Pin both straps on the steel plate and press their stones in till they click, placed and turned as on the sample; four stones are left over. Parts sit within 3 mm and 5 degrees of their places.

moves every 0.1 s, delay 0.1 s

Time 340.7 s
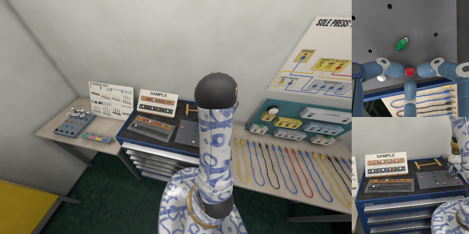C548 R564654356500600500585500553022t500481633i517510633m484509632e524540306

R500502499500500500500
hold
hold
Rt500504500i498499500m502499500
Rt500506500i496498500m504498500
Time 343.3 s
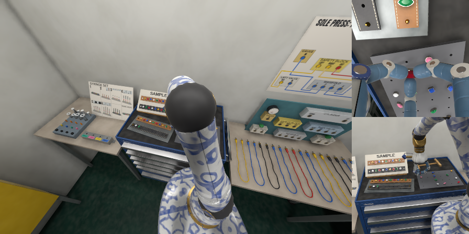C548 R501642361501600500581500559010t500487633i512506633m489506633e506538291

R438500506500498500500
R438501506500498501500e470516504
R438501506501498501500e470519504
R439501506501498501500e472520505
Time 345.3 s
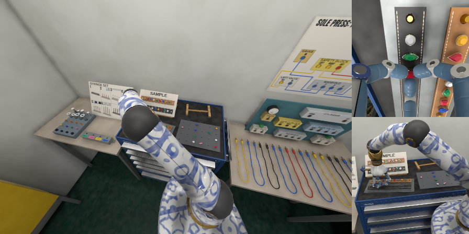C548 R444652365500600500577500564010t500487633i512506633m489506633e478558298

hold
hold
R500500500
R500502500
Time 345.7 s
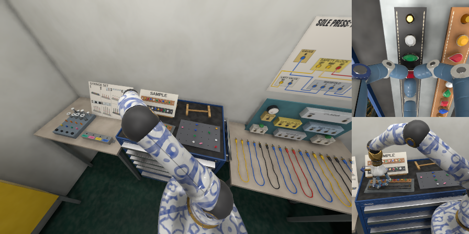C548 R444652365500600500577500564010t500487633i512507633m489506633e478558298

R500506500i495497497
R500509500
R500510500
R500512500500499500500
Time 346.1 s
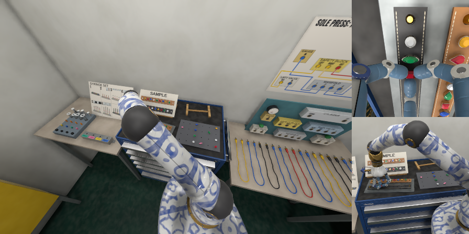C548 R444653366500600500577500564010t500487632i512507632m489506632e477559299

hold
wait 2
R501505501t500502499i498498499m503499499
R501500501t500500501i499500500m501500500
R501499500t500499500i501501500m499501500
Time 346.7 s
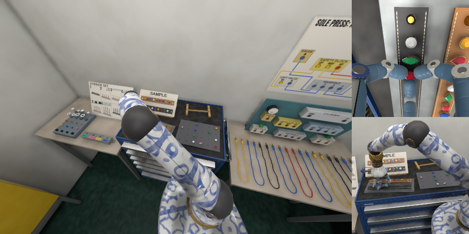C548 R444654366500600500577500564011t500487632i512507632m488506631e478559299

R500499500t500498500i502501500m498501500
R500499500t500497500i503502500m497501500
R501496500t500496500i503502500m497502500
R505486499i503501501m497502501
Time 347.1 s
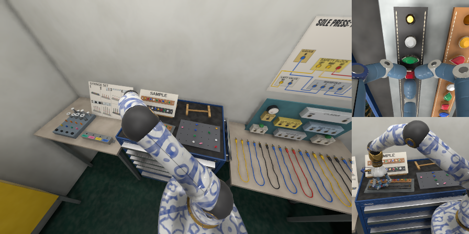C548 R444653365500600500576500564014t500485632i513508632m487507631e478559298

R511477496500498500500t500498501
R529477491500495500500
R548483486500492500500
R559490482500490500500i501500500
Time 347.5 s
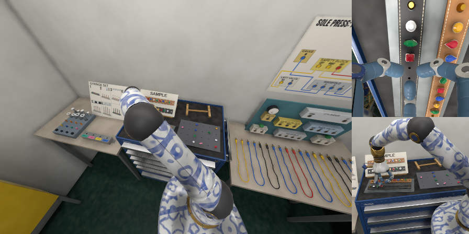C548 R453645363500600500573500568021t500481633i516509632m484509632e487549294

R561496480499489500500e534473484
R561500481499488499500
R561501481499488499500
R562500481499487499500
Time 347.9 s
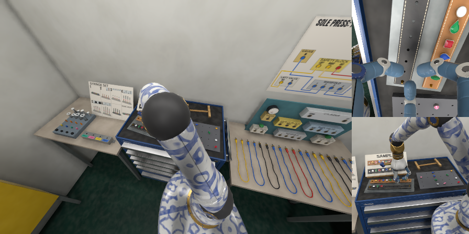C548 R475644356499600500563500578021t500481633i516509632m484509632e498540289

R562500481500487499500
R561500481500488499500
R560500481499489499500
R559502482499490499500
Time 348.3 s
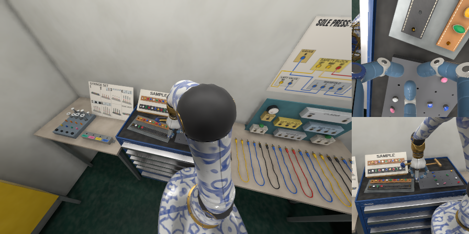C548 R501644349499600501547500588021t500481633i516509632m484509632e515533284

R554505483499491499500
R541510487500494498500
R527513492500496498500
R514510497
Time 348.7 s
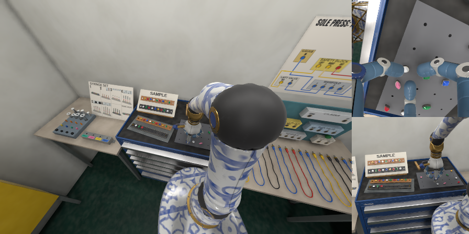C548 R523646342499600500536500593021t500481633i517509632m484509632e526531280

R505504499
hold
hold
R500507500
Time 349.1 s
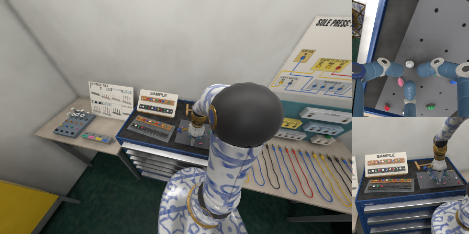C548 R526648341500600500534500594021t500481633i517509632m484509632e526531281

R500515500
R500517500
R500513500
R500507500
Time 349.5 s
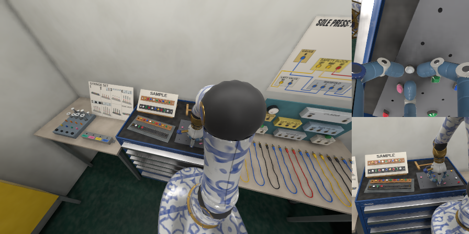C548 R526653341501600500534500594021t500481633i517509632m484509632e522532284

hold
hold
hold
Rt500505500i496498500m504498501
hold
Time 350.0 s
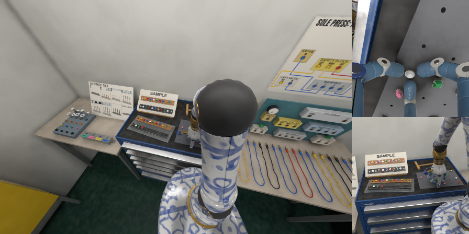C548 R526655341501600500534500594021t500481633i517509632m484509632e521533286

Rt500505500i496498500m504498500
Rt500505500i496498500m505497500
Rt500504500i496498500m505497500
Rt500505500i496498500
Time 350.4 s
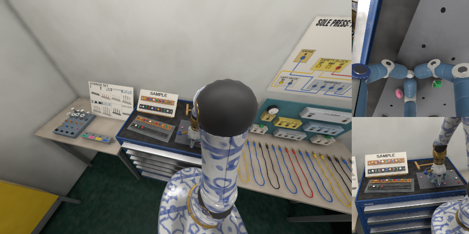C548 R526655341501600500534500594011t500487633i512507633m488507633e521532286

Rt500499499i496497500m500500499
Rt500502498i498499498m503498497
Rt500504497i496497496m506496496
Rm506497497
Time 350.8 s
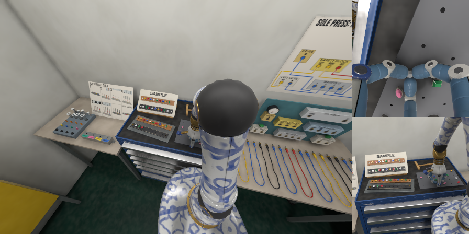C548 R526655341501600500534500594008t500488633i510506633m489506633e521532286

R499494500t500504498i497498497m505497497
R497482501i496498497
R487471504500502500500t500503498i497498497
R470468509500504500500i496498497
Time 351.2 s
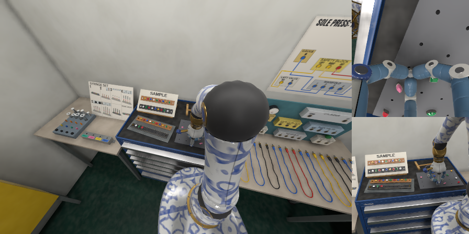C548 R525650341500600501535499594008t500488633i510506633m489507634e523532283

R454475515499505500500t500504497m505496496
R444487518499505500500i495497497m506496496e472505509
R439497518500506501500e462509513
R439500518500506501500
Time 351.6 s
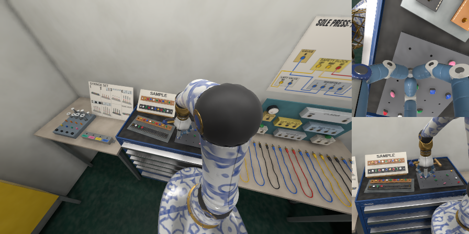C548 R505641347501600500541500591008t500488633i510506633m489506633e520532281

R440500518500506501500
R439500519500506501500
R438500519501506501500
R439501518501506501500
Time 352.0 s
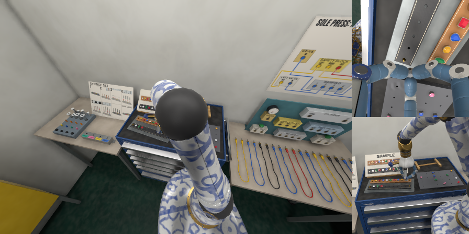C548 R480641355501600499550500587008t500488633i510506633m490506634e503538287

R441503517500506501500
R446506517500505501500
R457511514501503501500
R471517509501502501500
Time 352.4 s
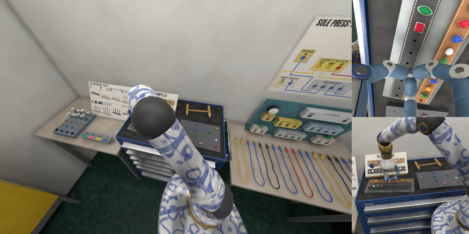C548 R456643361501600499556500583008t500488633i510506633m490506634e489547293

R485516505
R494509502
Ri496498497m505496497
Rt500503498m504496497
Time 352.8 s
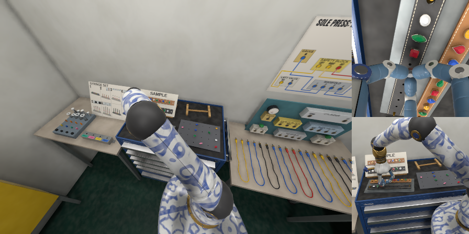C548 R450648363501600500557500582008t500488633i510506633m490506634e483553296

hold
R500502500
R501506500i497498498
R501509500
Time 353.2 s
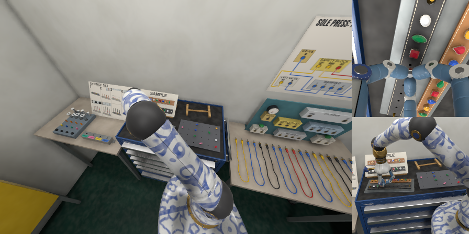C548 R450649363500600500557500582008t500488633i510506632m489506634e483553296

R501509500
R500507500
hold
hold
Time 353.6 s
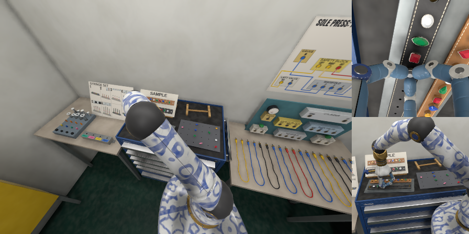C548 R450652363500600500557500582008t500488633i510506632m489506634e482554297

hold
R500504500
R500508500
R500510500
R500512500i497497498m505497497
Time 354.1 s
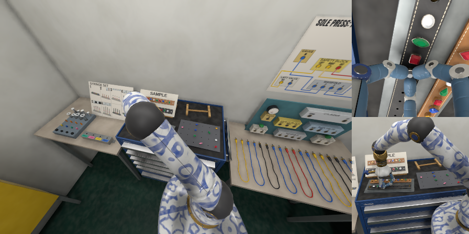C548 R450653363500600500557500582008t500488633i510506632m489506633e482555298

R500511500t500504499i496497498
Rt500505499i495497498m506497498
Rm506497498
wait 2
R500506501t500502499i497498499m503498499
R500501501t500499500i499500500m501500500
